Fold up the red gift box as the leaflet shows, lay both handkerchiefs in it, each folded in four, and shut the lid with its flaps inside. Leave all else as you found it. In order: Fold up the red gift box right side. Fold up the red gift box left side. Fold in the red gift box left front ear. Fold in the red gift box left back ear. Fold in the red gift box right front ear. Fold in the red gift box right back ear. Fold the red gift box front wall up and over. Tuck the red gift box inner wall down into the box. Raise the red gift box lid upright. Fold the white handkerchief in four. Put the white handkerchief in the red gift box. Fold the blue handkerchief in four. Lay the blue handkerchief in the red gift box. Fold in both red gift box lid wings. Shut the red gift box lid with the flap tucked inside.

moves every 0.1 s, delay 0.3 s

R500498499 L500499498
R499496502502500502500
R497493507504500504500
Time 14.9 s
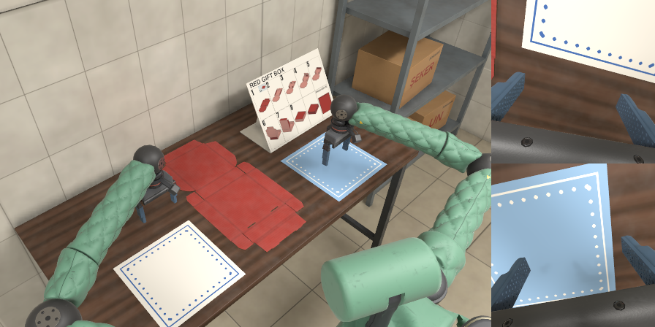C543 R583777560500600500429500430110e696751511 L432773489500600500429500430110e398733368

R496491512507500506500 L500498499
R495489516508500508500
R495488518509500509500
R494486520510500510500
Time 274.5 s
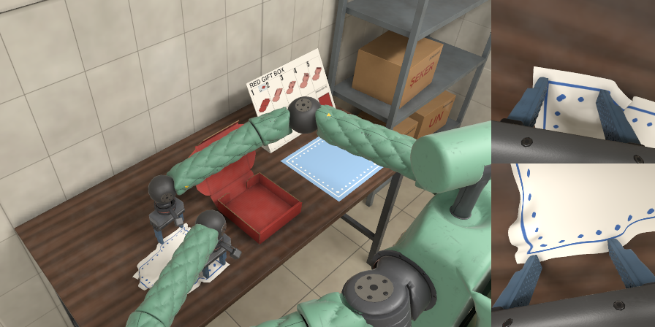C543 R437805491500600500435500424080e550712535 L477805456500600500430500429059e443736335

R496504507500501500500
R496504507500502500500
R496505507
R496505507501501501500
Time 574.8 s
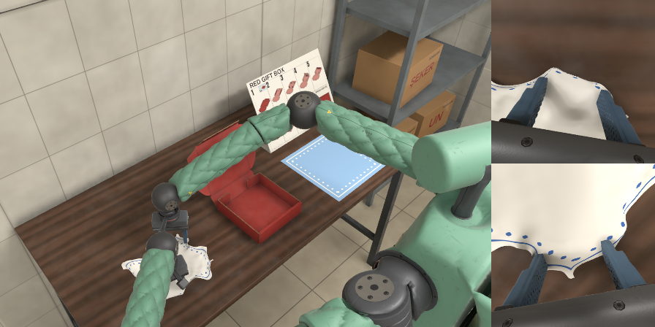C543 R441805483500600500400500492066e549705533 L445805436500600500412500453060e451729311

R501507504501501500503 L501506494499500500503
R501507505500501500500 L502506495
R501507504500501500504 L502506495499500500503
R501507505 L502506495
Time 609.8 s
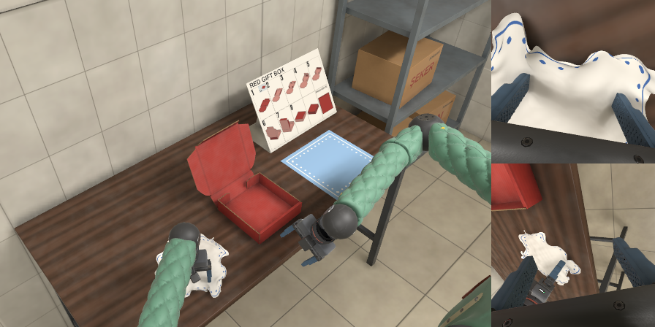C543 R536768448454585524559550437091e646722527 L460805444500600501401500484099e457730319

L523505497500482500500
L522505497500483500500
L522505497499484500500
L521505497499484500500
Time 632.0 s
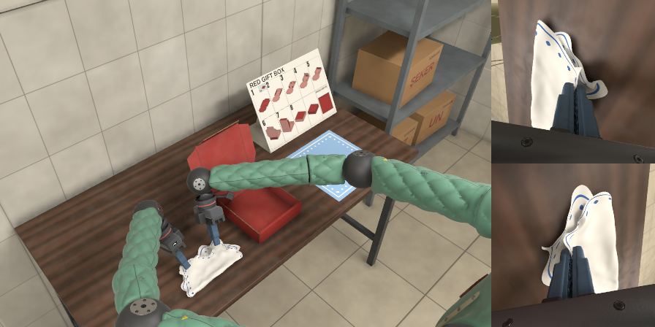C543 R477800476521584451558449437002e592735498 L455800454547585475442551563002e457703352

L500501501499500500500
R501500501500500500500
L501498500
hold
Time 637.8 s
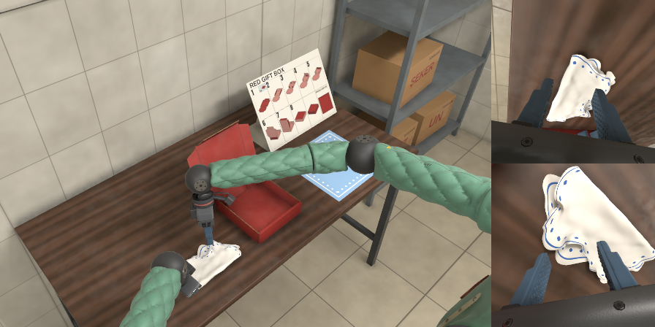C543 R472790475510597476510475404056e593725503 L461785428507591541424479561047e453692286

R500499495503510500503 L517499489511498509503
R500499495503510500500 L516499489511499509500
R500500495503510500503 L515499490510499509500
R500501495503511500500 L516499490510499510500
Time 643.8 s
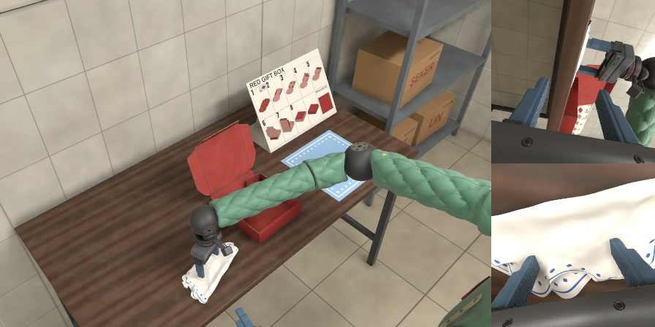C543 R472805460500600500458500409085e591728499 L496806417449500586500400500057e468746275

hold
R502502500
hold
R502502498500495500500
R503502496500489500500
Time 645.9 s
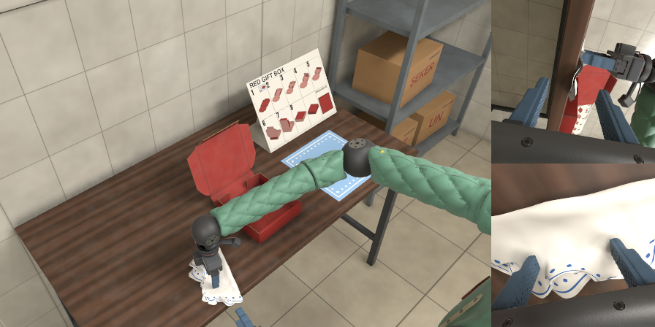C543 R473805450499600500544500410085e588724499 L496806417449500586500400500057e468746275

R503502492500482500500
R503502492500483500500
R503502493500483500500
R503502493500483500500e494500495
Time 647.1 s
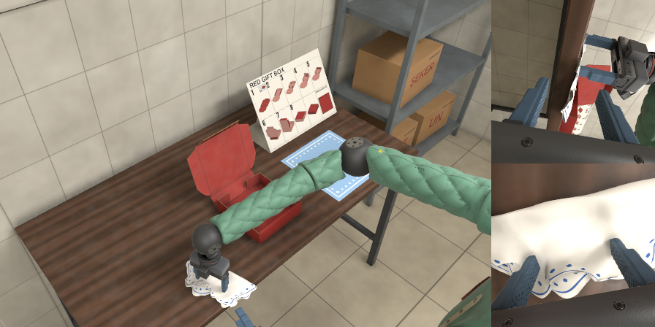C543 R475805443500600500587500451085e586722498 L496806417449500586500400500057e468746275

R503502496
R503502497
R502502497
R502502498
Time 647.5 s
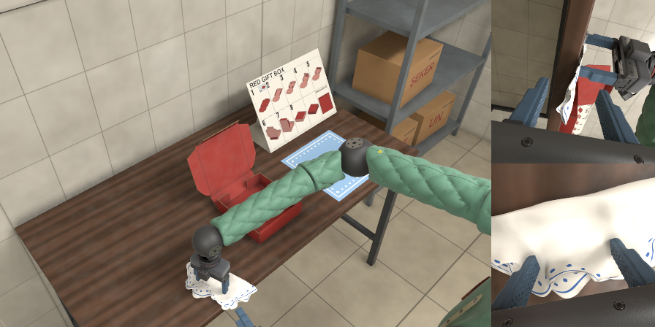C543 R475805441500600500587500452085e586722498 L496806417449500586500400500057e468746275

hold
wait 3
R504502498
R505502497
R505499498
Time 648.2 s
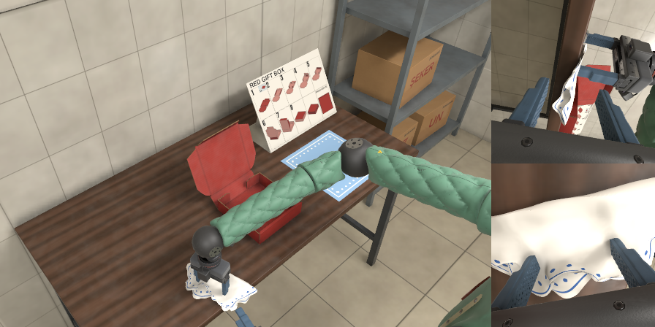C543 R475805441500600500587500452085e586722497 L496806417449500586500400500057e468746275

R504495499
R502488500
R502480500500500501497
R507478500501500505500e505490507
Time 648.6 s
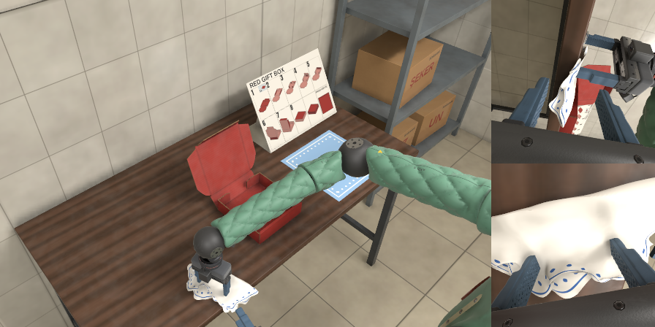C543 R476805440500600500588500452085e586723498 L496806417449500586500400500057e468746275

R512481499502499509500
R515483499502499512500
R515484499502499513496
R515486499503499513500
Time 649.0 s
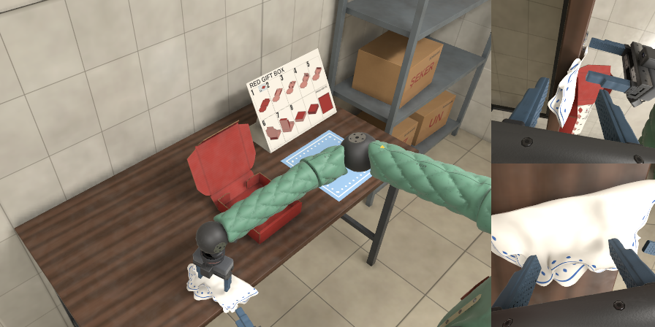C543 R478798440496600501587504452082e588719500 L496806417449500586500400500057e468746275

R515487499503499513500
R515488499503499514500
R516488498502499514495
R517490497502499514500
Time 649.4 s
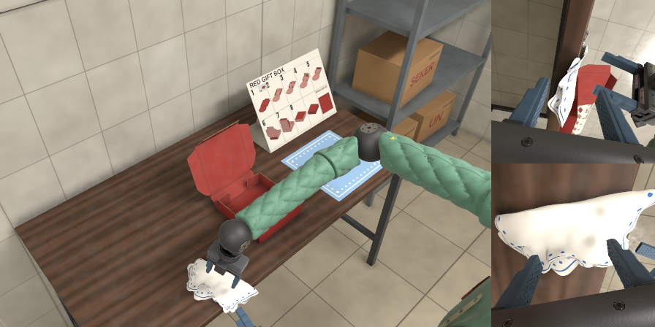C543 R484792440477597504586522454078e597716508 L496806417449500586500400500057e468746275

R517492497503499515500
R516495497504498515500e521508509
R517496497504498515497 L501499500
R517498496505498514500
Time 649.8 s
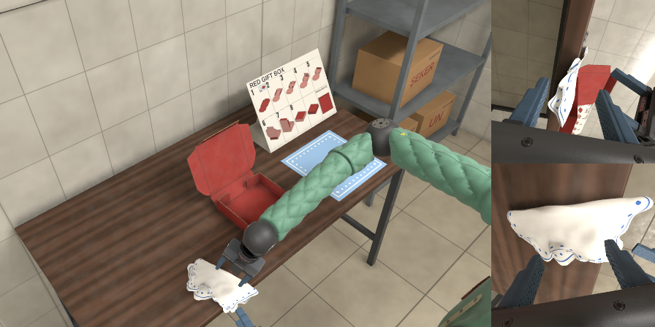C543 R490788439458591507580541456073e607717514 L496806417449500586500400500057e468746275

R519502496506499514500
R519503495506498515500
R520505495506498515496
R520506495506498515500
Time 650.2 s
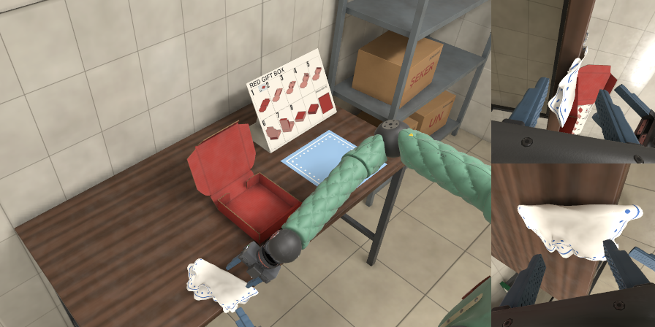C543 R497787437440579511571559461070e617721518 L496806417449500586500400500057e468746275

R519507495506498514500
R517508494506498514500e520526498
R516509495506499514497e520526497
R514509495506499514500e520528495
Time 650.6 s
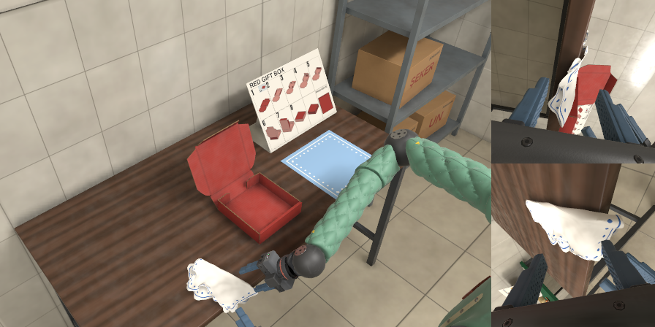C543 R504790436424564516557576469066e627731519 L496806417449500586500400500057e468746275

R513508496506498514500e520527494
R511508497507498514500e519527493
R509508497507499514500e516525492
R507509497507500513500e512524491
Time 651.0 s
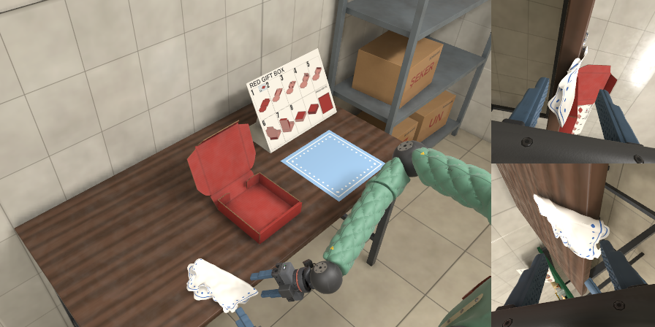C543 R510794433413546519542588477063e636742518 L496806417449500586500400500057e468746275

R506509498507500513500e511523490
R505510499506500513500e510521491
R505510499506500512500
R504511499506500511500
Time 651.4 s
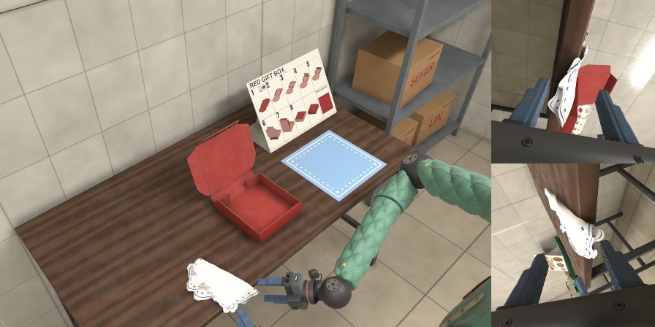C543 R513798432406527521525596487063e643753515 L496806417449500586500400500057e468746275

R503509499506500510500
R500509500505500508500
R496506502503500506500 L501499501
R493504502502500504500 L498499505
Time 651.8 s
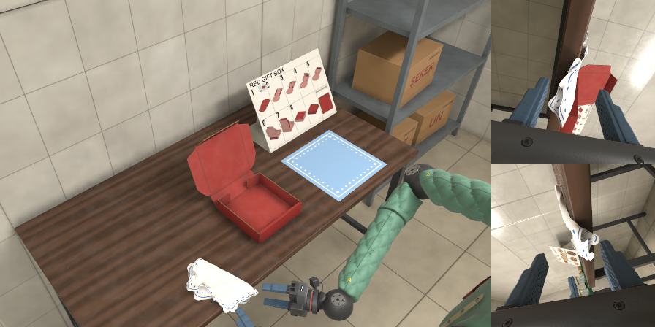C543 R515803432403510522509599495063e647761511 L496806417449500586500400500057e468746275

R492502503501500503500 L495498509
R491500503 L494498511
R491499504 L494499511
R490498503e489497500 L495498510
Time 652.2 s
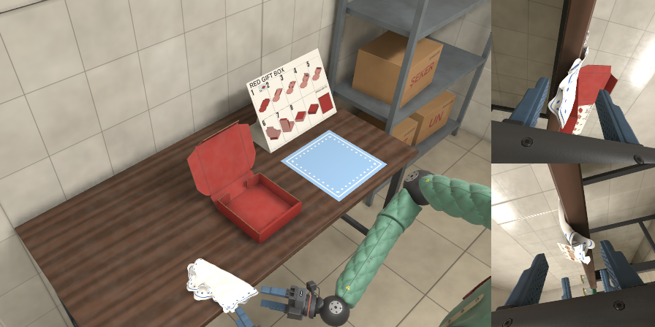C543 R512806432403501523501600499063e647765508 L495806419449500586500400500057e468746275

R490498503e488496499 L495498509
R489498503 L496498508
R490499502 L496498507
R490499502 L497498506
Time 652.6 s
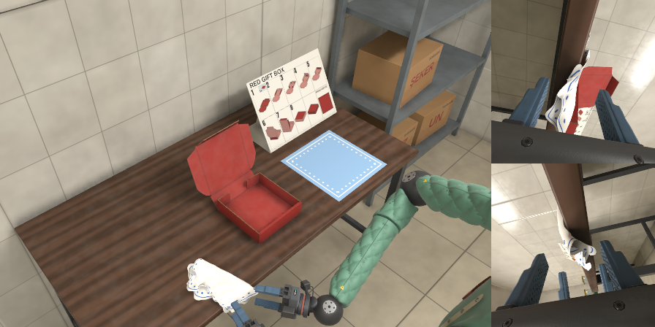C543 R508806434403500523500600499063e644765507 L492806423449500586500400500057e468747278

R491499502 L498498505
R494499502 Le498500507
L501499501
hold
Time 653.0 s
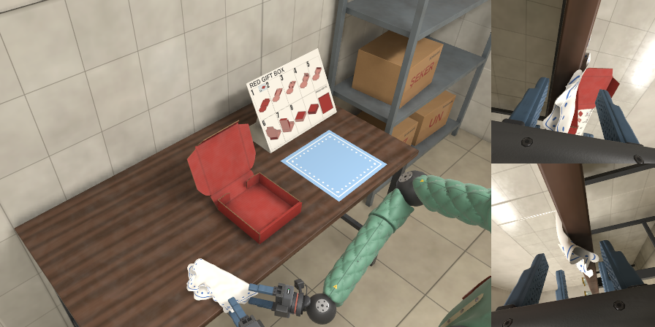C543 R503806435403500523500600499063e641765507 L490806426449500586500400500057e467747280

hold
R501497500501500500487 L502498500500500500488
R501497500501500500475 L502498500500500500478
L501497500
hold
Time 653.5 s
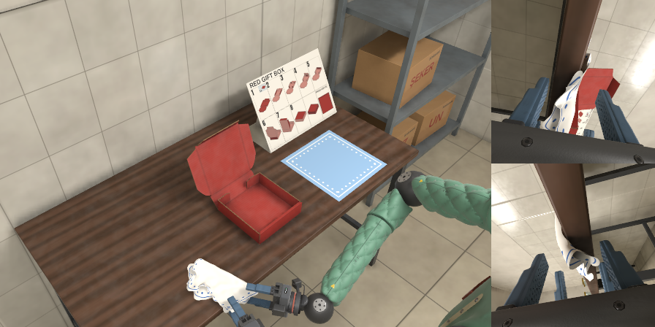C543 R502806435403500523500600499063e640765507 L490806426449500586500400500057e467746281

R501498500
R501498500500500501489 L501498500500500500490
hold
R501498500
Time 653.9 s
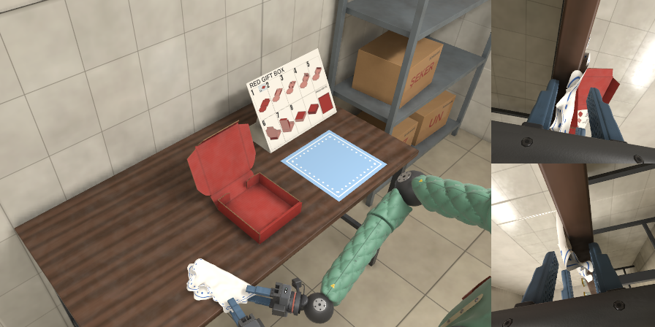C543 R502806435403500523500600500038e640765507 L490806426449500586500400500035e467746281

hold
R501497500500500500490 L502498500500500500490
hold
L501498500
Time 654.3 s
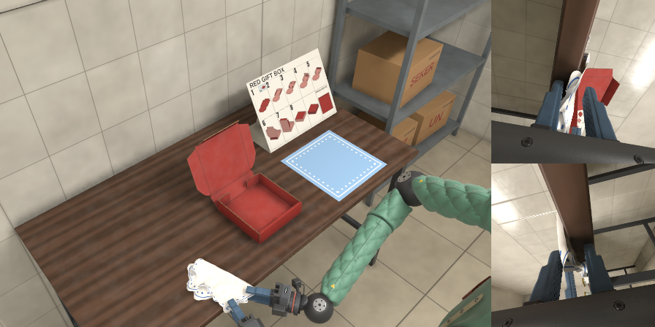C543 R502805435403499523499600500027e640765507 L490805426449500586500400500025e467746281

L501498500
R501498500500500500492 L501498500500500501494
hold
L501498500500500500497
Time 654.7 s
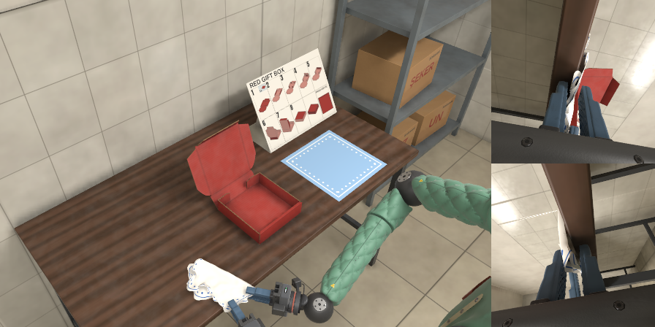C543 R502805435403500523500600500017e640765507 L490805426449500586500400500015e467746281

hold
L501498500500500500506
hold
hold
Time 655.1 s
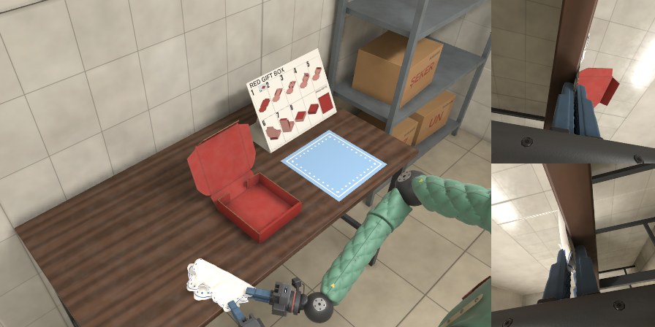C543 R502805435403500523500600500008e640765507 L490805426449500586500400500002e467746281

hold
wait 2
R502498499500500500495 L501498500500500500495
hold
R501498500
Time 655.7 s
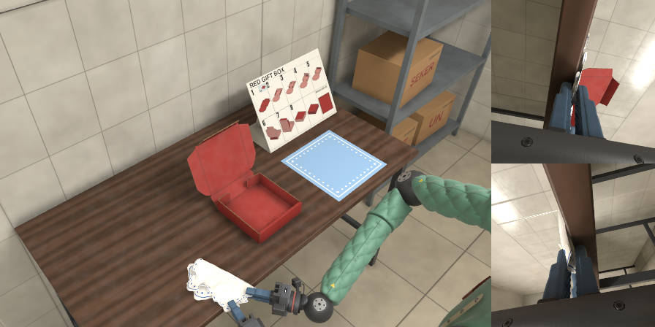C543 R502805435403500523500600500008e640765507 L490805426449500586500400500007e467746281

hold
hold
hold
hold
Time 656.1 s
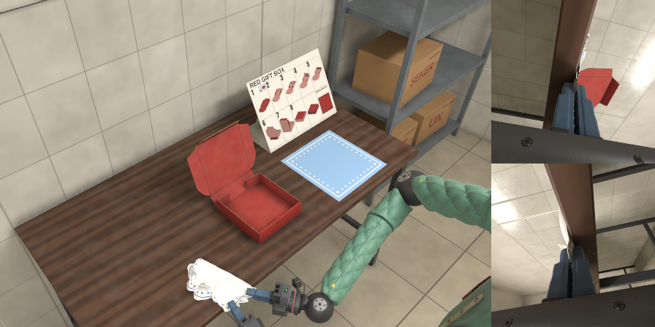C543 R502805435403500523500600500002e640765507 L490805426449500586500400500002e467746281

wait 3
R501495500498500498500 L502496500499500498500
R501492500497500496500e496491505 L502494500498500496500
R501491500496500494500 L501492501497500494500
R501491500496500493500 L500492501496500493500
R500492500496500492500 L500492500495500492500
R499491501495500491500 L500494500494500491500
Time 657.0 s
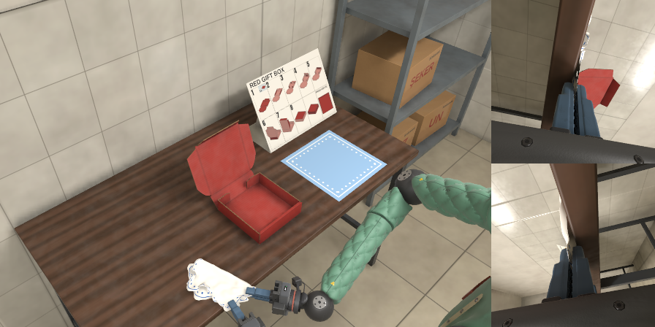C543 R502803435403503523503600498002e640763508 L490804426449503586497400501002e466745280

R498492501494500490500 L500494501494500490500
R498492502494500489500e489479509 L499493503494500489500e494485502
R496492503493500488500 L497493503493500488500e493483503
R495492504493500487500 L496494503493500487500e493482502
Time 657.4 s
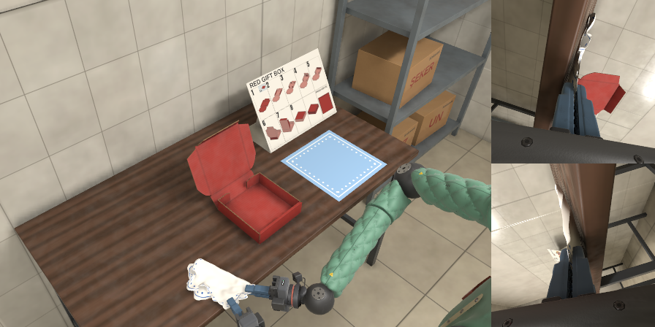C543 R501800435404515522514599492002e638758510 L490802427449514585486401508002e465741278

R495493504492500486500 L496495502492500487500
R495492503492500486500 L497493503492500486500
R496492503492500485500 L497493503492500486500
R496492503492500485500 L497493503492500486500
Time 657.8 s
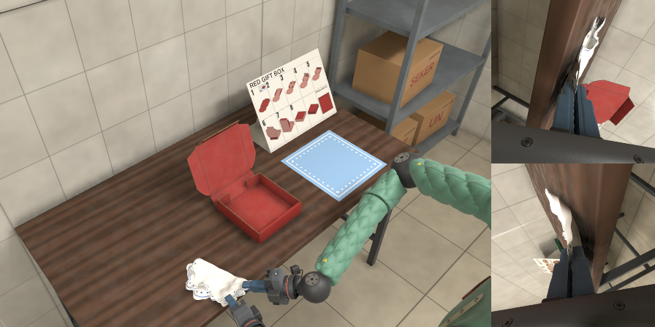C543 R499798437408533520530594483002e634749514 L488800428453530583469406517002e463735278

R495491504492499485500e482465507 L496493502491500485500
R495492503491499485500e481463506 L496493502491500485500
R495492504491500485500 L497494503491500485500
R495492504491500484500 L497494503491500484500e492475512
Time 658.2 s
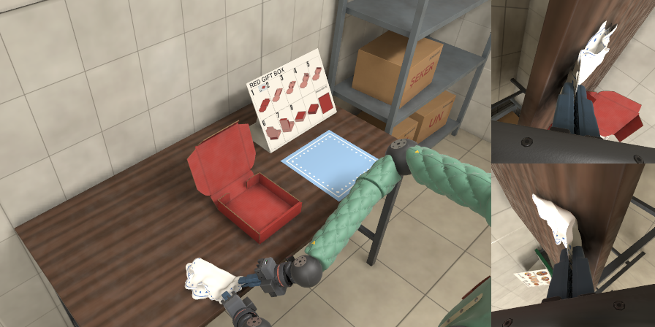C543 R497795438417553515548583473002e629738517 L486798429461548579452417527002e460727278

R495492505491500483500 L496494503491500484500e491472512
R495492504491500484500 L496493503491501484500
R494493504491500484500 L496494504491501484500
R494493504491500483500 L496494504490500483500
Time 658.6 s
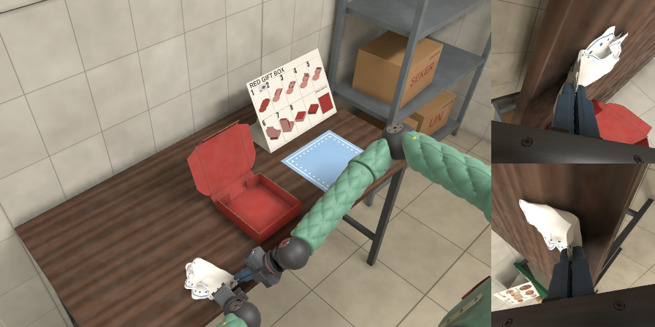C543 R494793440430571507565567464002e622723519 L484796430473564572435433536002e458718280

R493493505490500483500 L496494503490500483500
R494493504490500483500 L495494503490500483500
R494493505490500483500 L495495503490500483500
R493493505490500483500 L495494504490500483500
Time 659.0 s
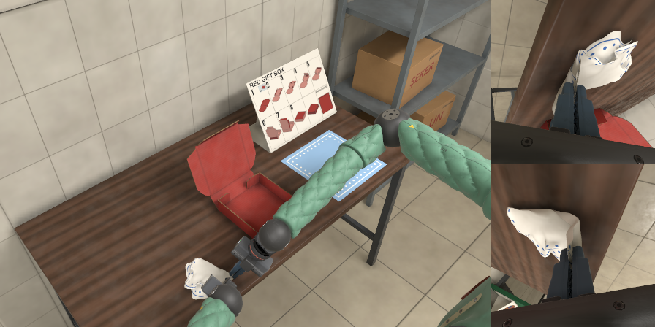C543 R491790442449586497578545457002e615711519 L482794432490577563422455543002e455707284

R493494505491500484500e478500488 L495495504490500483500
R493495505491500484500e477501487 L495495504491500484500
R492496504492500485500e478508486 L495496504492500485500
R492498505492500486500e478512485 L495497504492500486500
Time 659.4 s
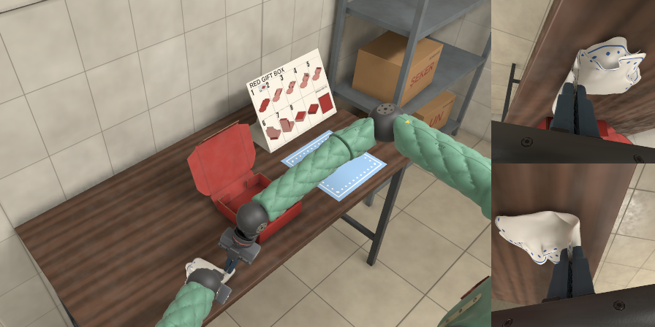C543 R488788444471594484586519452002e609706517 L479792433510585552414481548002e453698289

R492499506492500486500 L494498505492500486500
R491499507492500487500 L494500505492500486500
R490501506493500488500 L494501505493500487500
R490502507494500488500 L493501505494500488500e499512521
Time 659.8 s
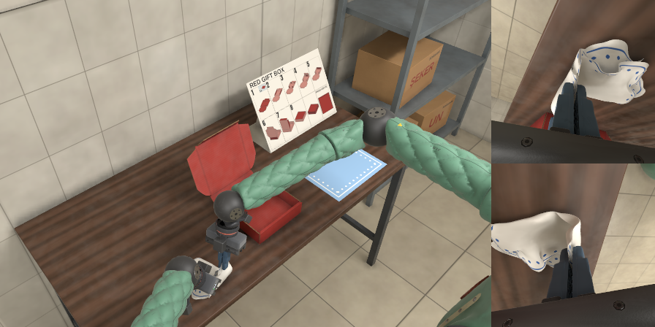C543 R484787446492596473587494451002e601706512 L476791435529586541413506549002e452697294

R491502506494500489500 L493501505494500490500e499510523
R491502506495500491500 L494502505494500491500
R492504506496500493500 L495502504495500492500
R493505505497500494500 L495502504496500493500
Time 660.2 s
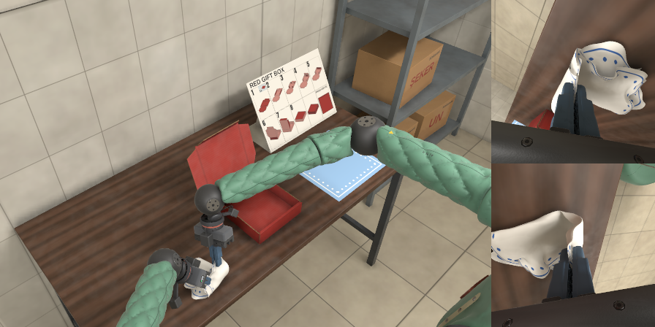C543 R479788449509592463584473453002e593710506 L473792437545583533416527547002e452701300

R494506505497500494500 L495503504497500495500
R493506504497500495500 L495505504497500496500
R493507505498500496500 L495507503498500496500
R494507504498500497500e481508480 L496505503498500496500
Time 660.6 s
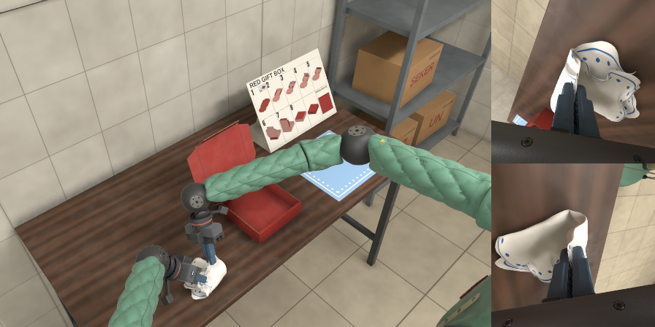C543 R475790451520588457580460455002e587714500 L470793439555579527420540545002e452704306

R498504502499500498500e485506484 L498502502
hold
hold
hold
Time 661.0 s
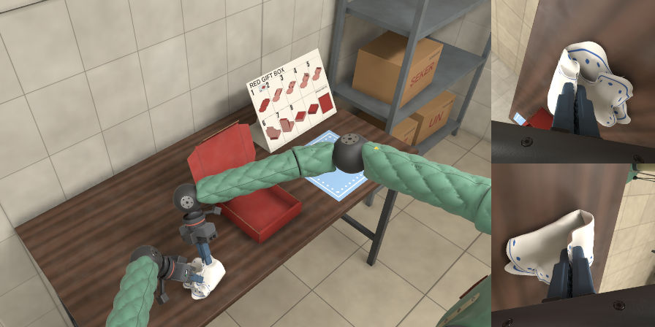C543 R472794453526585454577453457002e581717495 L467796441560576524423547543002e452707310

hold
R498502501499500499500 L498501501499500499500
R496505503499500498500 L496503503
R494506504499500498500 L495504504499500498500
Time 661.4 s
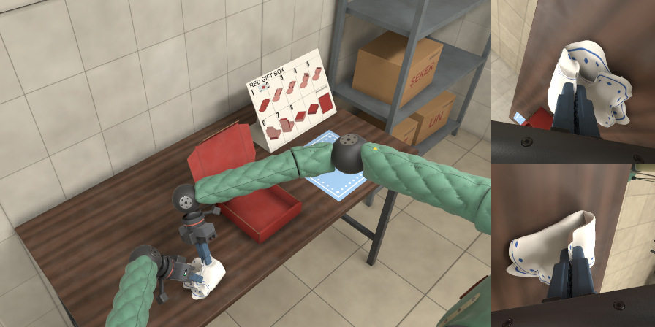C543 R472794453526585454577453457002e581717495 L467796441560576524423547543002e452707310

R495505505 L496504504
R496504504499500499500 L496503503499500499500
R496503504499500498500 L497502502499500499500e501505517
R496503503 L497502502499500498500e502506515
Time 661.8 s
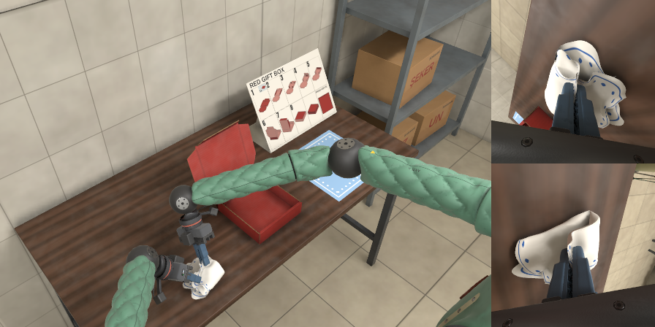C543 R470796454528583452576450458002e578718491 L465798442562575523424549543002e452709312

R497503502500500499500 L497502502
R498503502500500499500 L497502502499500499500
R498503502 L498501502
hold
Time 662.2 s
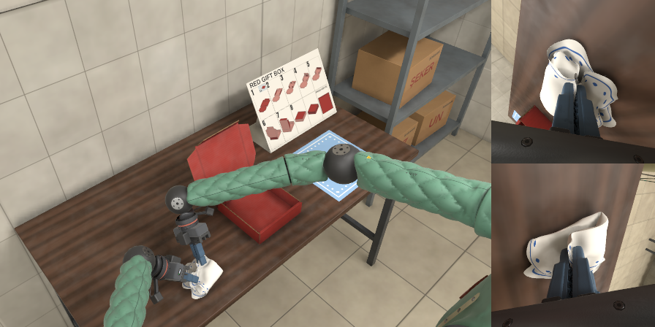C543 R467798456530582451575448459002e575720487 L463800443563574522425551542002e452709315

L501499500
R502498500
hold
hold
